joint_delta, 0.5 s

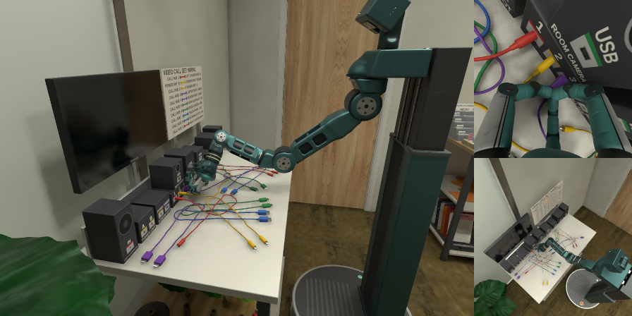R joints -2 43 70 36 -94 63, 707 92 30, 61 3 -79, 36 -90 24, 0, tips 0 -10 137, 5 3 135, -9 5 138. Torso joints 546. Base. Camera 297 1013 535, 21 -91 -35, -98 -22 -1

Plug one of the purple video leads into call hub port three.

R499493517499501502520t500490500i511507502m491505499 B501500500
